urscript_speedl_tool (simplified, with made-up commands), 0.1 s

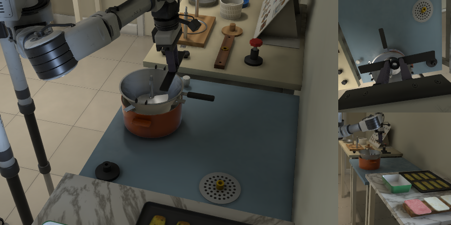R 12 646 1038, 14 99 -4, -26 0 -97, 26. Base. Camera 905, 0 62 78, 100 0 0

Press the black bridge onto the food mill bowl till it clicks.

speedl(in_tool([-0.198, -0.088, 0.016, -0.03, -0.01, 0.07]), a=5)
rq_move(255)
set_base([0.000, 0.000, 0.00])
